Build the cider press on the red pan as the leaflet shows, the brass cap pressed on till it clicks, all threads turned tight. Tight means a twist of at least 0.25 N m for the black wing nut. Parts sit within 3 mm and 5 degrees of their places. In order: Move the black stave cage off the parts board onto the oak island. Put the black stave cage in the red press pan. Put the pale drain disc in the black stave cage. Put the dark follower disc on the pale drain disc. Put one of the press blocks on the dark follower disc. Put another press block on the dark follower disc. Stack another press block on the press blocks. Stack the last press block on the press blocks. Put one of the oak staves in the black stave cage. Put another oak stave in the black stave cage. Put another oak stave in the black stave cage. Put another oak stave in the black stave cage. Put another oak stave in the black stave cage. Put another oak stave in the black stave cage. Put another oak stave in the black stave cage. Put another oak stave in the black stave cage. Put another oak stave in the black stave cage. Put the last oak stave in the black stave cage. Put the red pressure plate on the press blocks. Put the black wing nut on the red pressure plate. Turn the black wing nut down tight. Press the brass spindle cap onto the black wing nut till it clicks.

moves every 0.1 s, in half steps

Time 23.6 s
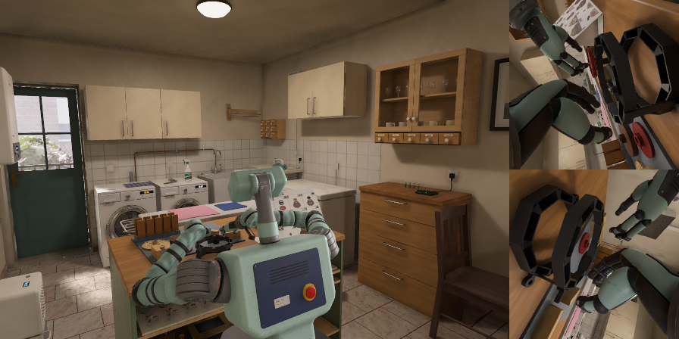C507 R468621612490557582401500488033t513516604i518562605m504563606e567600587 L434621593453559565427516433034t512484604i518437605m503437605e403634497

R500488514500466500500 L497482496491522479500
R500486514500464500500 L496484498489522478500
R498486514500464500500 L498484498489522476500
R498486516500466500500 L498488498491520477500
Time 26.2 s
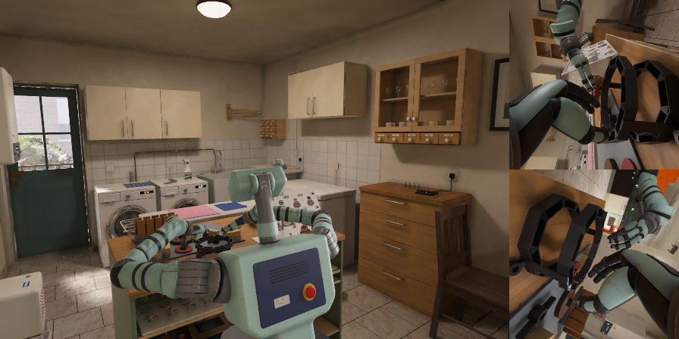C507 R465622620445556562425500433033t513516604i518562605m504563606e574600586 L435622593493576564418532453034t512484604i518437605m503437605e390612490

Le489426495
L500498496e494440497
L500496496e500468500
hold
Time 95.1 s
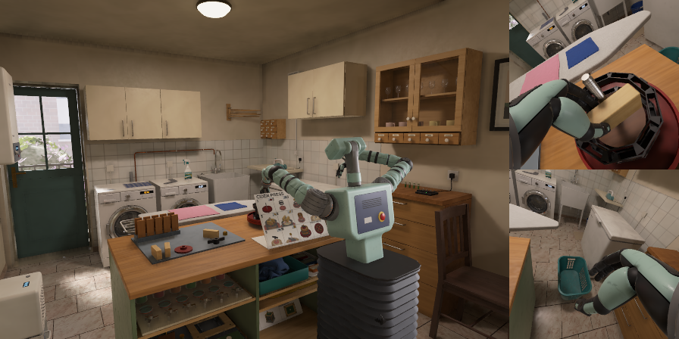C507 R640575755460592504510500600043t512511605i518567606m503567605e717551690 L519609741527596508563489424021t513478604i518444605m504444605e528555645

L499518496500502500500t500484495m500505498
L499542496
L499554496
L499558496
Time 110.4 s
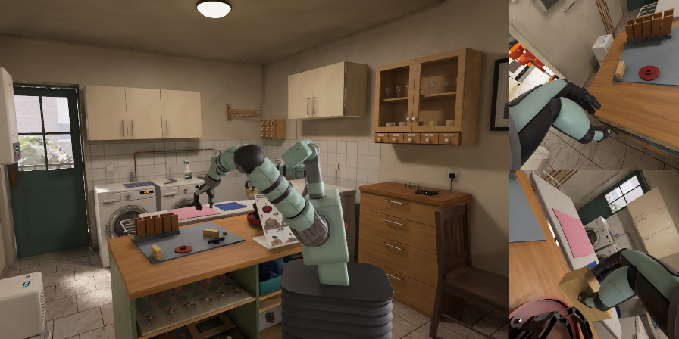C507 R494592734498595531424479561021t513522604i518556605m503557605e581558679 L448575558513596525599489491030t512482604i518440605m503439605e495519477

R567468575502520498500
R567472575502520498500
R562494568502518498500
R552522555502514498500t500515496
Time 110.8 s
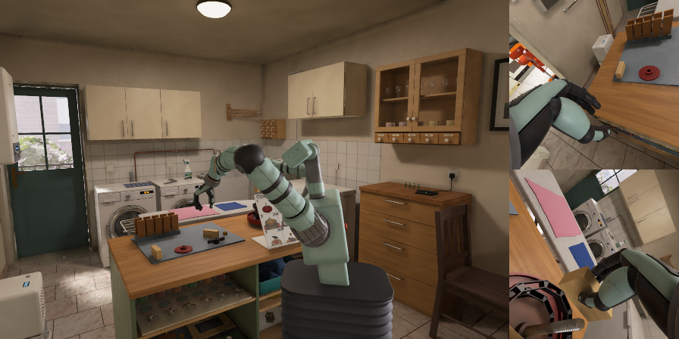C507 R508590750504595531432479571021t513522604i518556605m503557605e583559678 L448575558513596525599489491030t512482604i518440605m503439605e495519477

R530558532502508498500
R511582509
R502576496
R501556494
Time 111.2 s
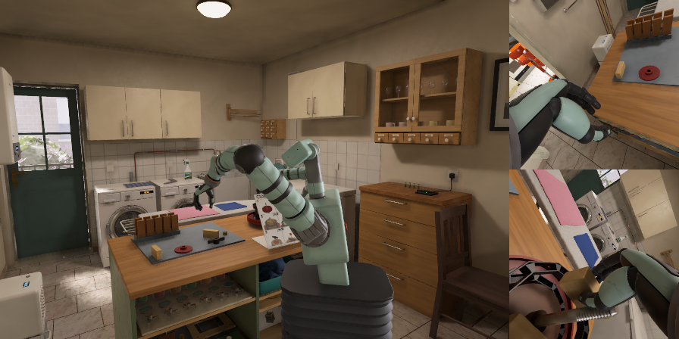C507 R510607753505595532434479572021t512522604i518556605m503557605e583560679 L448575559513596525599489491030t512482604i518440605m503439605e495519477

R501528494
R502506496
hold
hold
hold
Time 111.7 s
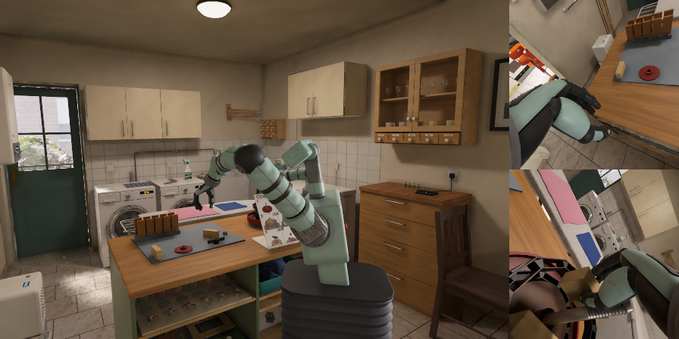C507 R510610753505595532434479572021t512522604i518556605m503557605e583560679 L448575558513596525599489491030t512482604i518440605m503439605e495519477

hold
R499494496 L501498494
R497494496 L501498492
L501498494
hold
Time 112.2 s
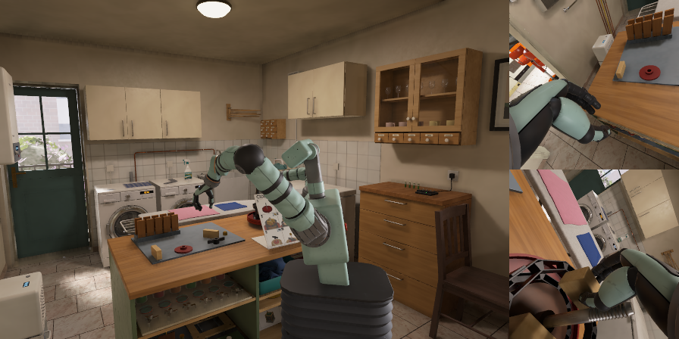C507 R510610753505595532434479572021t512522604i518556605m503557605e582560679 L447575558513596525599489491030t512482604i518440605m503439605e495519476

hold
R502494496501504494500
R502492496499506490500
R500492496500504488500
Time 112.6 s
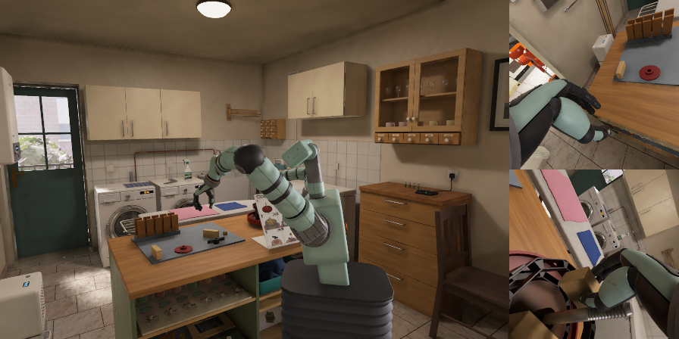C507 R510609753510594531435482574021t512522604i518556605m503557605e581560679 L447575558513596525599489491030t512482604i518440605m503439605e495519476

R499494496499504490500
R500494496
R502494496500502498500
hold
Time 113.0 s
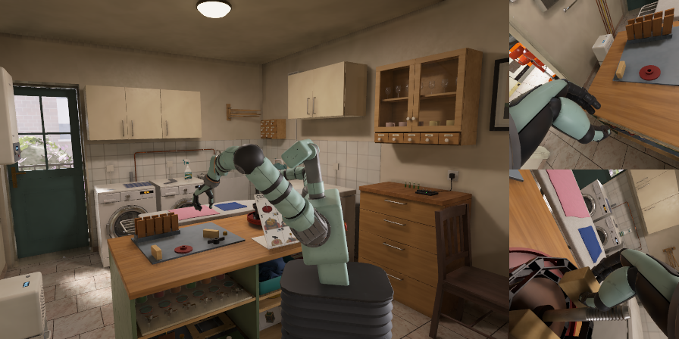C507 R510609753515594531436486575021t512522604i518556605m503557605e579559679 L447575558513596525599489491030t512482604i518440605m503439605e495519476

hold
R500518496500498500500
R500542496502498500500
R500554498
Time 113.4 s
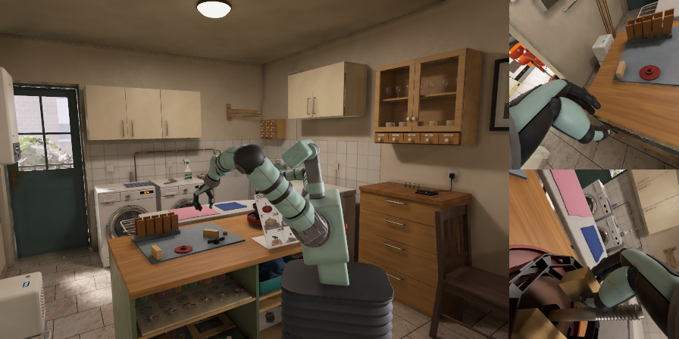C507 R510614753515594531435485575021t512522604i518556605m503557605e578560679 L447575558513596525599489491030t512482604i518440605m503439605e495519476

R502556498
R502544496
R502528496
R502512496t502515496i499491498
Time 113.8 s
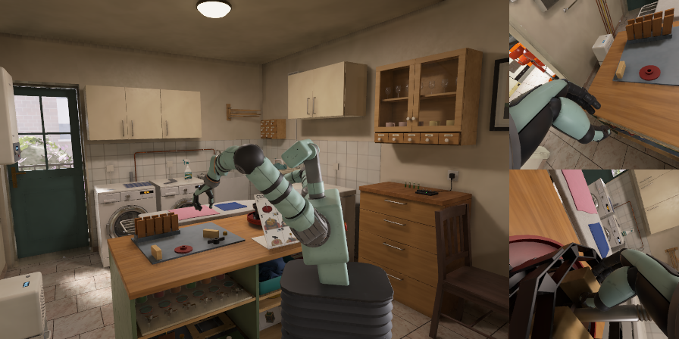C507 R510625753515594532435485575021t512522604i518556605m503557605e575561680 L447575558513596525599489491030t512482604i518440605m503439605e495519476

hold
hold
hold
Rt501511497i500493498m500496499
Rt500504499i500498499m500499499
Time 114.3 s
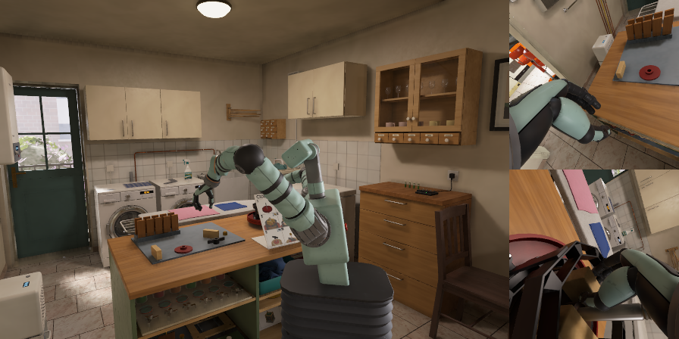C507 R510625753515594532435485575023t512522604i517557605m503558605e575561680 L447575558513596525599489491030t512482604i518440605m503439605e495519476

Rt500499500i500501500m500501500
Rt500499500i500501500m500501500
Rt500498500i500502500m500502500
Ri500502500m500502500
hold
Rt500499500m500499500
R502492496m500499500
R502466496t500499500i500501500
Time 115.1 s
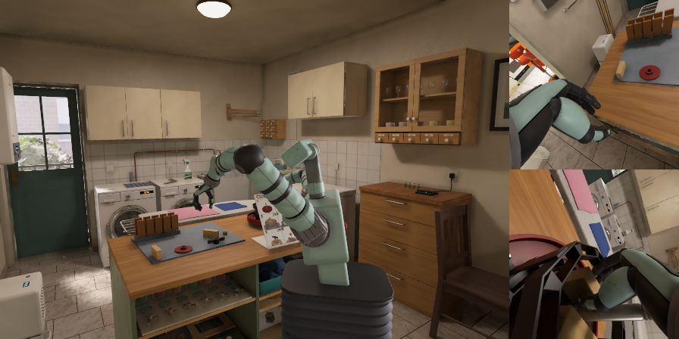C507 R510625753515594532435485575027t512519604i517560605m503559605e575561680 L447575558513596525599489491030t512482604i518440605m503439605e495519476

R502438498m500501500
R502420498
R502412496
R502410496
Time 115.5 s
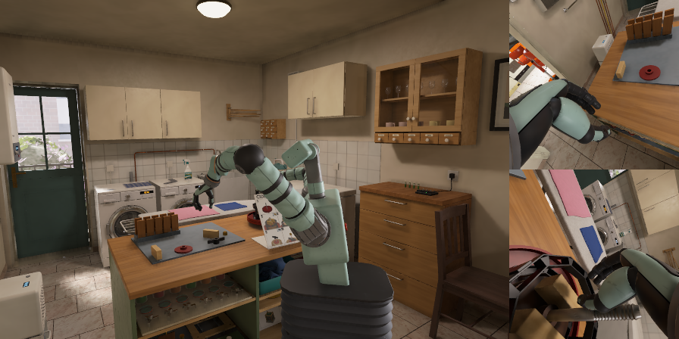C507 R510609753515594532435485575028t512519604i517560605m503560605e579559679 L447575558513596525599489491030t512482604i518440605m503439605e495519476

R500410498
R497412494500502500500
R488422482498506502500
R467464458495516507500
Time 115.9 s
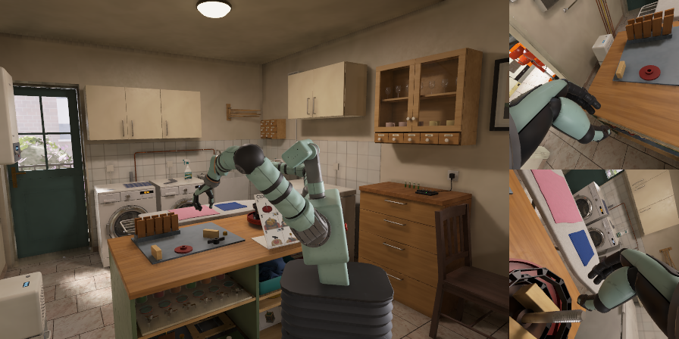C507 R509591751514594530437485576029t512519604i517560605m503560605e579558679 L447575558513596525599489491030t512482604i518440605m503439605e495519476

R444508435491524511500
R435528423490528513500
R435530423490528513500e454488500
R435530423488528515500e446484497
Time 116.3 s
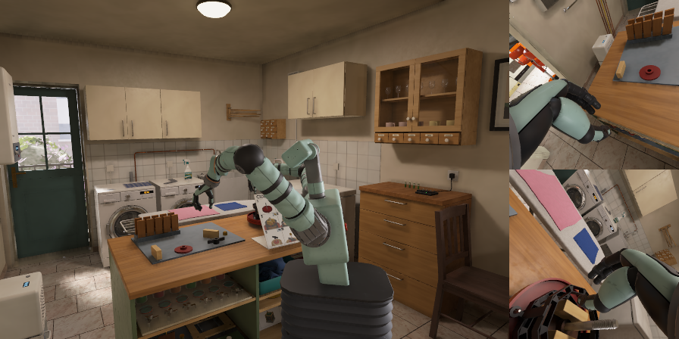C507 R495596736511597521454486588029t512519604i517560605m503560605e571556679 L447575558513596525599489491030t512482604i518440605m503439605e495519476

R435528421488528515500
R437530422488528513500
R437530422488528515500
R435530423488528515500
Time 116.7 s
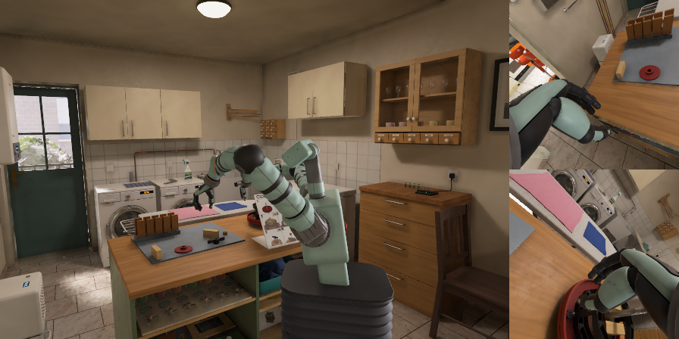C507 R480604718503599511476490597029t512519604i517560605m503560605e558554678 L447575558513596525599489491030t512482604i518440605m503439605e495519476

R435530423488528515500
R437530422488528515500
R437530422488528515500e423494472
R437528422488528513500
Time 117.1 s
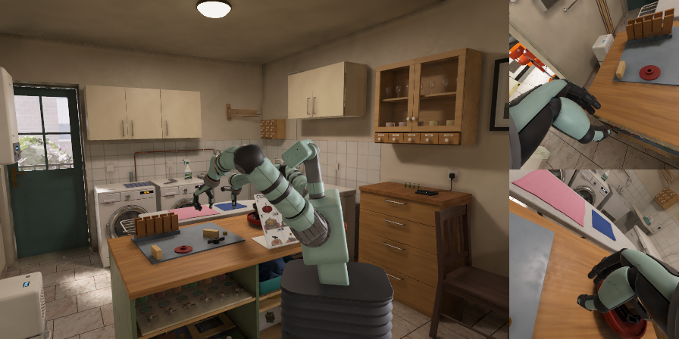C507 R465612701494600503498497600029t512519604i517560605m503560605e542553673 L447575558513596525599489491030t512482604i518440605m503439605e495519476

R437528422488528513500
R437530422488528515500
R437530424490528515500
R439536426490526515500
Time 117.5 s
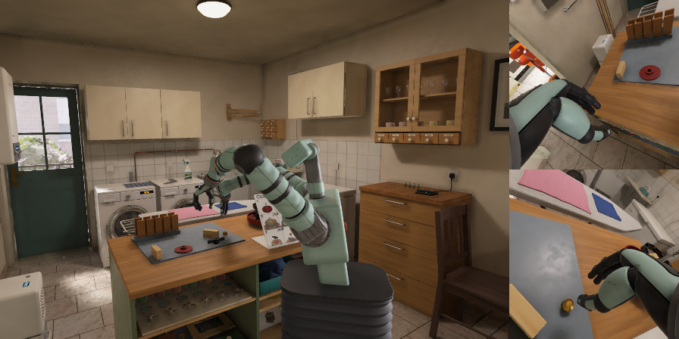C507 R450619684484599497520507598029t512519604i517560605m503560605e525554665 L447575558513596525599489491030t512482604i518440605m503439605e495519476

R446542433490524513500
R464542451493516509500
R479540471495508505500
R494524487498504504500
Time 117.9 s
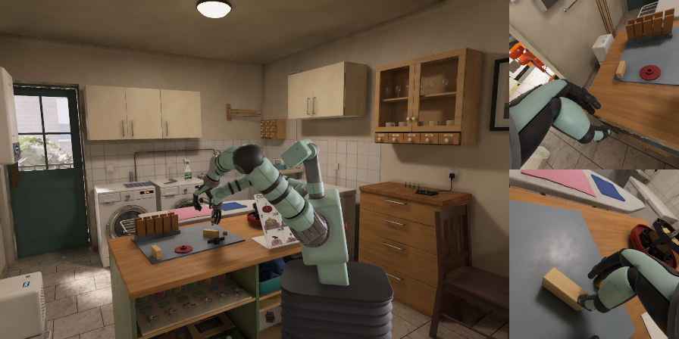C507 R440629673477597494532514594029t512519604i517560605m503560605e515560658 L447575558513596525599489491030t512482604i518440605m503439605e495519476

hold
hold
hold
hold
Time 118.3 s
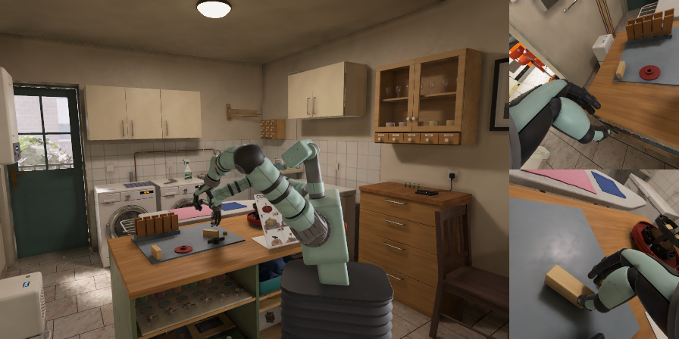C507 R440630673476597493533514593029t512519604i517560605m503560605e515561658 L447575558513596525599489491030t512482604i518440605m503439605e495519476

hold
hold
R502496500
hold
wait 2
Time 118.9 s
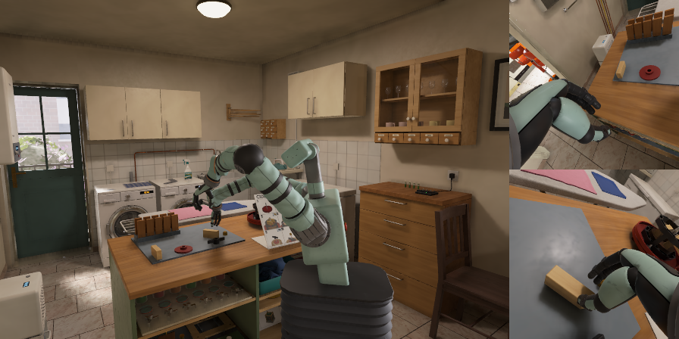C507 R440630673476597493533514593029t512519604i517560605m503560605e515561658 L447575558513596525599489491030t512482604i518440605m503439605e495519476

R504520499t500496500i501503500m501503500
R506542497502502500500
R504542497
R502534498i500501500
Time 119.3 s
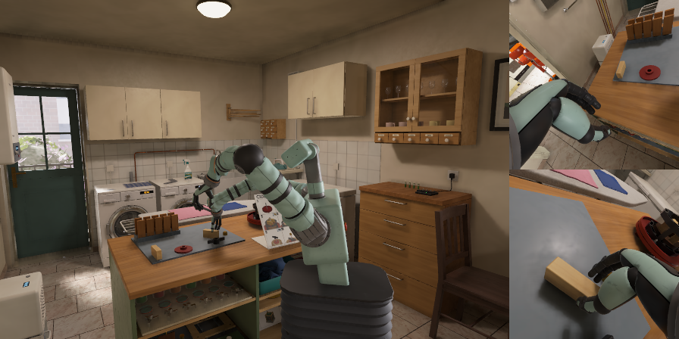C507 R441639673476597495533514593035t512515604i518563605m504563605e513564658 L447575558513596525599489491030t512482604i518440605m503439605e495519476

R502518498
hold
hold
hold
Rt501503500i500498500m500498500
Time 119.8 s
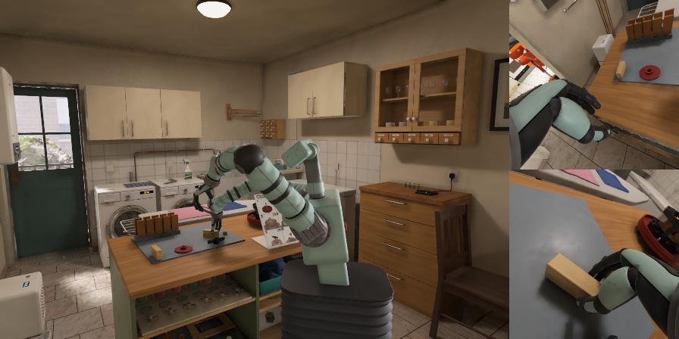C507 R441640673476597494533514593035t512515604i518563605m504563605e513566658 L447575558513596525599489491030t512482604i518440605m503439605e495519476

Rt501508500i500492500m500492500
Rt500507500i500493500m500494500
Rt500505499i500497499m500499500
Rt501510498i500495499m500499500
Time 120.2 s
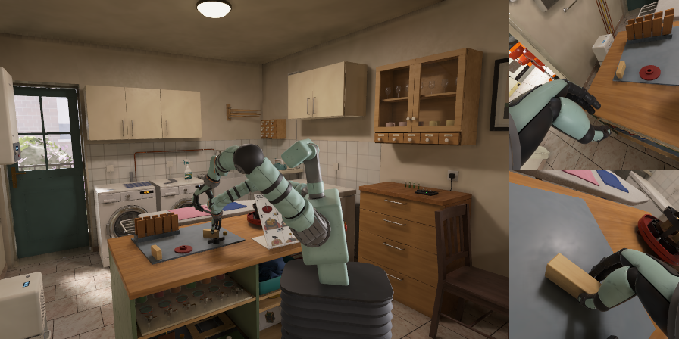C507 R441640673476597494533514593024t513521604i518558605m504559605e513566658 L447575558513596525599489491030t512482604i518440605m503439605e495519476

Rt501515496i499491498m500496499
R502492498
R502468498t501514496i499489497m500494498
R502440498m500494498
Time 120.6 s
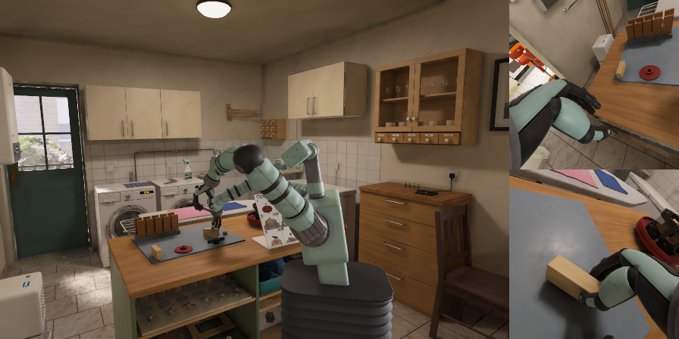C507 R441636673476597494533514593021t513523604i517557605m504558605e513565658 L447575558513596525599489491030t512482604i518440605m503439605e495519476

R502416498
R504400499e509454491 Le498502504
R502392496
R502390498
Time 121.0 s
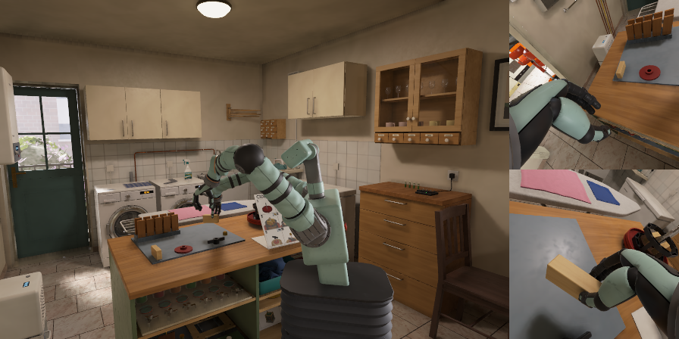C507 R441614673475597494533514593021t513523604i517557605m504558605e517554657 L447575558513596525599489491030t512482604i518440605m503439605e496519476

R502390500500500498500
R504392500
R515396510500502500500
R531406524502504500500
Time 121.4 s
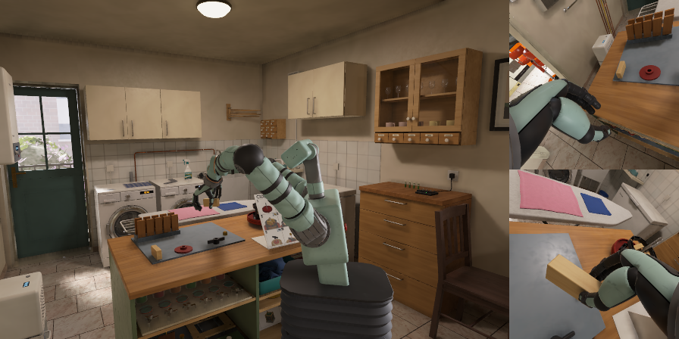C507 R443592675476597495534514593021t513523604i517557605m504558605e520545656 L447575558513596525599489491030t512482604i518440605m503439605e496519476

R553428541502508500500
R569454557502512500500
R578476566502514500500
R580492568502514500500
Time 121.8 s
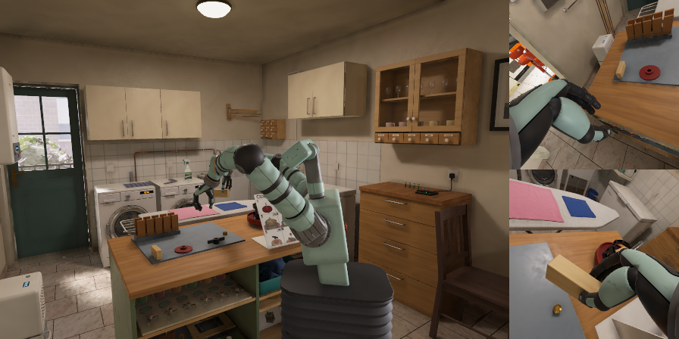C507 R458583688475597498542513590021t513523604i517557605m504558605e532541662 L447575558513596525599489491030t512482604i518440605m503439605e496519476

R580498568502514500500
R580498568502514500500
R580498568502512500500
R582496567502512498500
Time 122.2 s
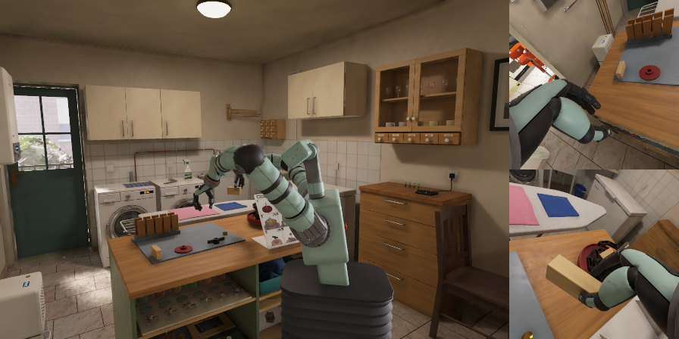C507 R475584705474597502551512585021t513523604i517557605m504558605e547543671 L447575558513596525599489491030t512482604i518440605m503439605e495519476

R582496567502514498500
R580496566502514500500
R580496566502514500500
R580496566502514500500
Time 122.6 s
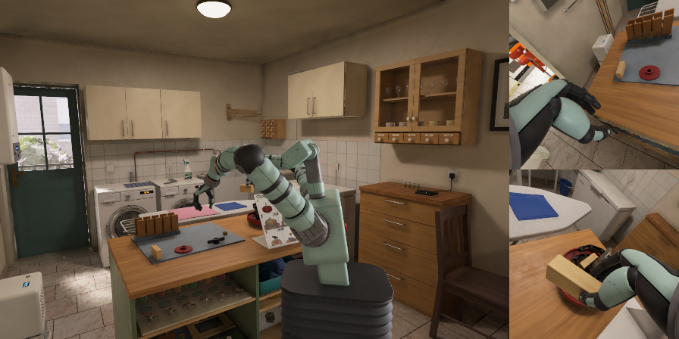C507 R493584720474597505559512580021t513523604i517557605m504558605e560547675 L447575558513596525599489491030t512482604i518440605m503439605e495519476

R580496566502514500500
R580496566502514500500
R580496566504512500500
R578496566504512500500
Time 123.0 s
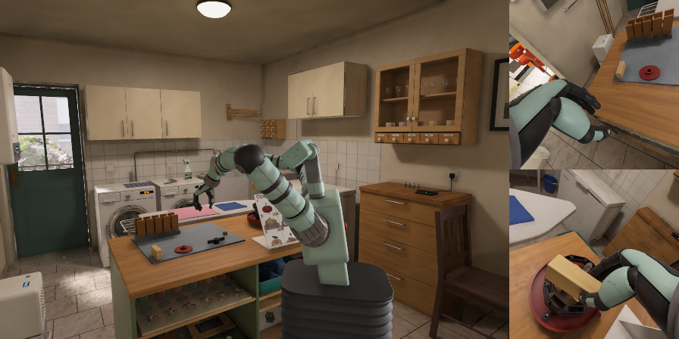C507 R511584736474596509567511574021t513523604i517557605m504558605e570552678 L447575558513596525599489491030t512482604i518440605m503439605e495519476

R578498566502514500500
R577504564502514500500
R564524552504510500500
R548548538504508499500
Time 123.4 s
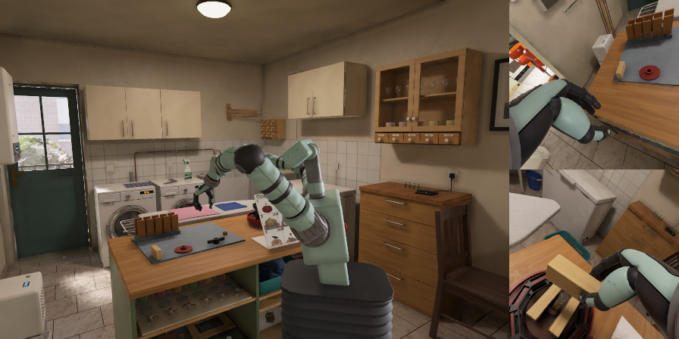C507 R526588750475596512573511567021t513523604i517557605m504557605e575555678 L447575558513596525599489491030t512482604i518440605m503439605e495519476

R526574519
R509590505
R502578498
R500554496
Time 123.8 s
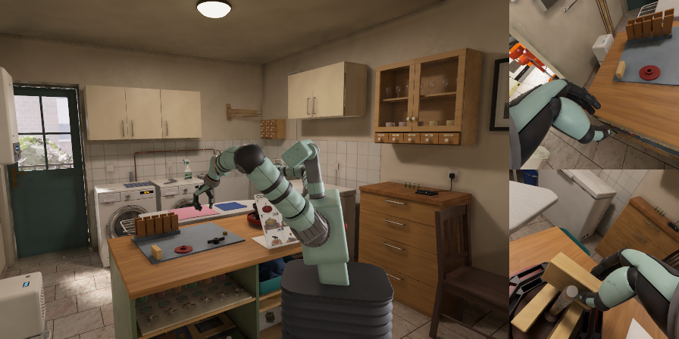C507 R528606752476596513574509567021t513523604i517557605m504557605e577558679 L447575558513596525599489491030t512482604i518440605m503439605e495519476

R501526494500500502500
R503504494
hold
hold
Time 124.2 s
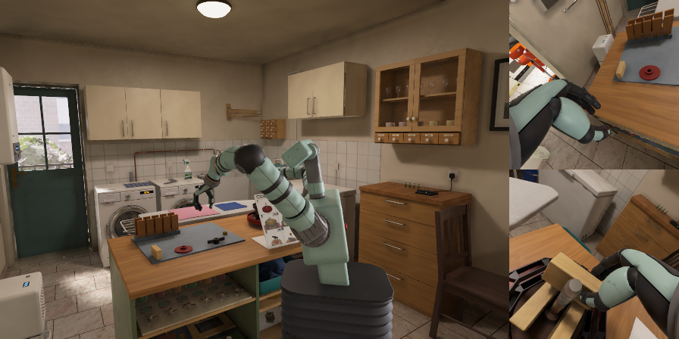C507 R528609751476596513574510566021t513523604i517557605m504557605e577558679 L447575558513596525599489491030t512482604i518440605m503439605e495519476

hold
hold
R500494496
hold
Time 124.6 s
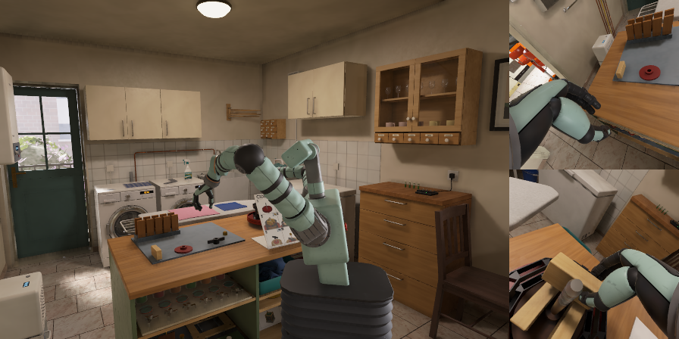C507 R528609752476596513574510566021t513523604i517557605m504557605e577558679 L447575558513596525599489491030t512482604i518440605m503439605e495519476

Rt500514496i500490497
R500496496
hold
hold
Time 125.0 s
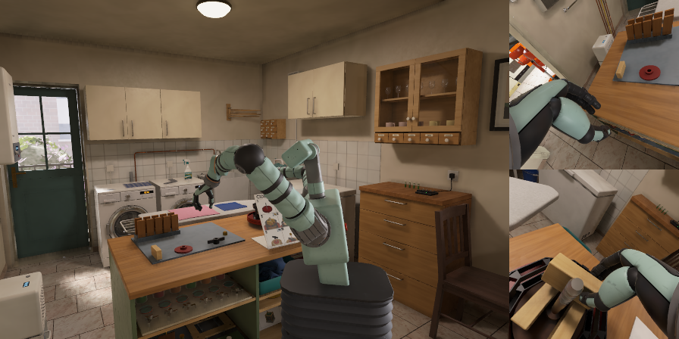C507 R528609751476596513574510566021t512523604i517556605m504557605e577558679 L447575558513596525599489491030t512482604i518440605m503439605e495519476

R500496496502502496500
R500496496505502491500
R500496496505502489500
R499496496503502488500
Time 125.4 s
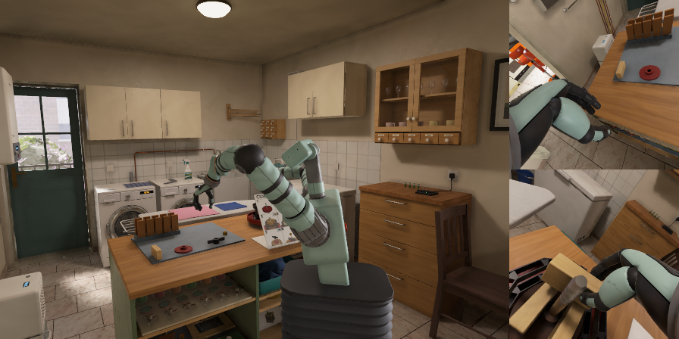C507 R527609751482597516576503565021t512523604i517556605m504557605e575558679 L447575558513596525599489491030t512482604i518440605m503439605e495519476

R499496496503502488500
R499496496505502491500
R500494496505504491500
R501496494503504488500
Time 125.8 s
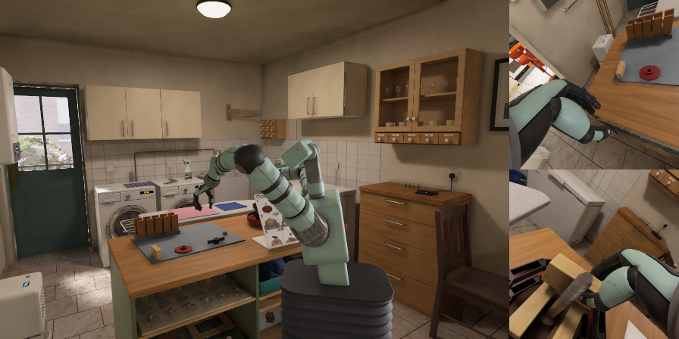C507 R527609751491598519577495564021t512523604i517556605m504557605e571558680 L447575558513596525599489491030t512482604i518440605m503439605e495519476

R499496494503502488500
R499496496503502490500
R500496496503502494500
Rt502514496
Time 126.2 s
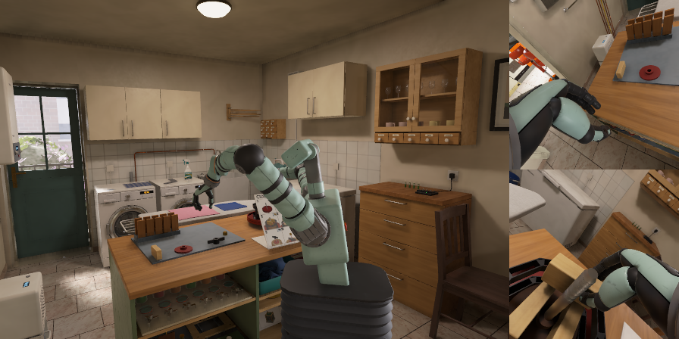C507 R527609751497598521577489563021t512523604i517556605m504557605e568558680 L447575558513596525599489491030t512482604i518440605m503439605e495519476

hold
hold
hold
R502506498500502502500
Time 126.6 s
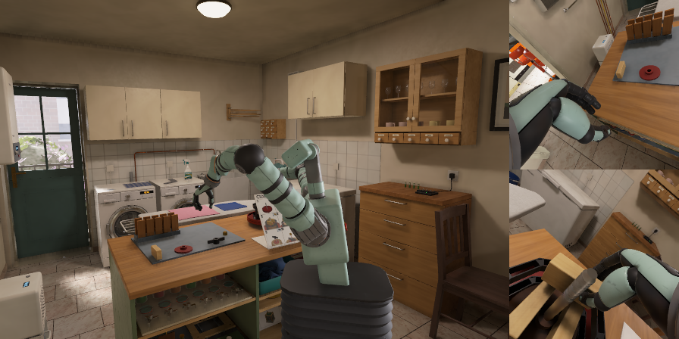C507 R527610751497598521577489562021t512523604i517556605m504557605e568558680 L447575558513596525599489491030t512482604i518440605m503439605e495519476

R504518499498504502500
R504520499
R502514498
R500506496
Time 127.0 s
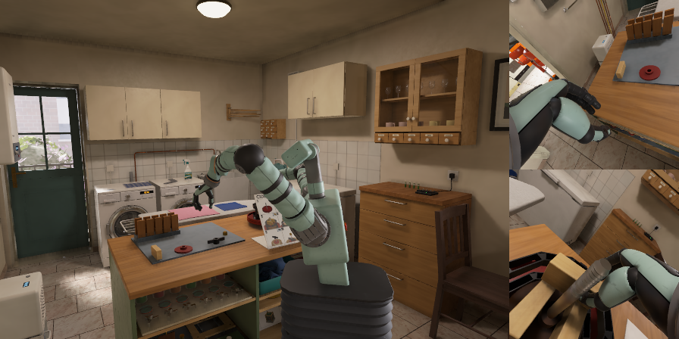C507 R527614751497598520578490561021t512523604i517556605m504557605e567558680 L447575558513596525599489491030t512482604i518440605m503439605e495519476

R502498496
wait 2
Rt502511497i500493498m500496499
Rt501504500i500498500m500499500
Rt500499500i500501500m500501500
Rt500499500i500501500m500501500
Rt500498500i500502500m500502500
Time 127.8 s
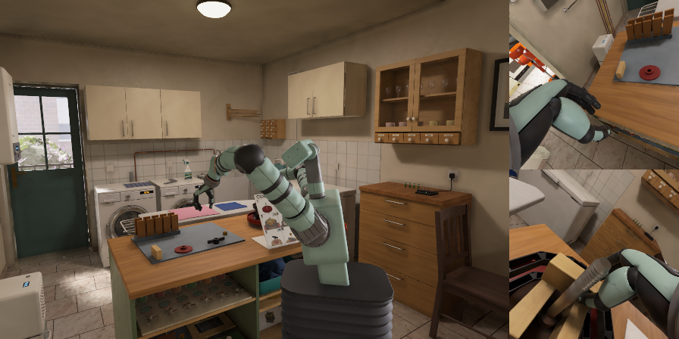C507 R527614751497598520578490561025t512521604i517558605m504559605e567558680 L447575558513596525599489491030t512482604i518440605m503439605e495519476

Rm500502500
hold
Rm500500499
R502490496t500499500i500501500m500499500 L501496492
R502466496t500498500m500500501 L496496471
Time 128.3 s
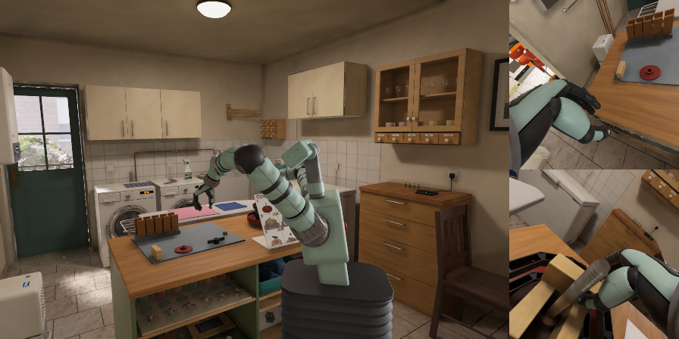C507 R527613751497598520578490561027t512520604i518560605m504560605e567558680 L447575557513596525599489491030t512482604i518440605m503439605e495519476

R500438496i500501500m500501501 L490498448
R500420496 L489498440
R501414494 L491498446
R494426483500492498500 L496498469
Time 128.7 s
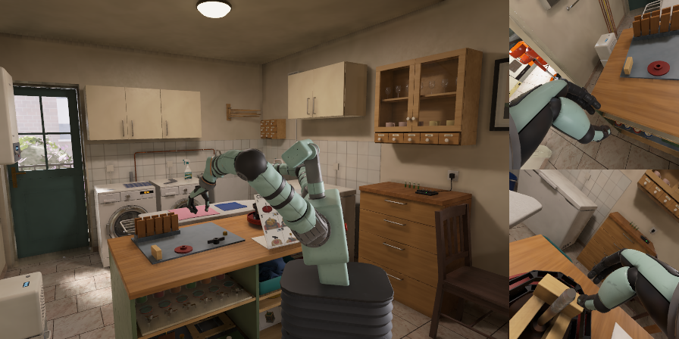C507 R527596750496598520578490562029t512518604i518560605m504561605e568556679 L445575546513596525599489491030t512482604i518440605m503439605e496522466

R484446470500484496500
R473476456499474494500
R465500443497468494500
R460508435495464491500
